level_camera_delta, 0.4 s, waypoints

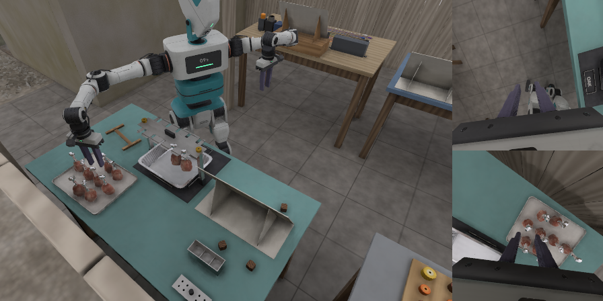R -579 875 815, -2 100 -1, -98 -2 21, 39. L 206 790 1300, 0 100 0, -70 0 -71, 38. Base. Camera 1091, 0 70 71, 100 1 0

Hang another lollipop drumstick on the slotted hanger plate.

R494573498501522498500 L500500500500500500500 B500500500
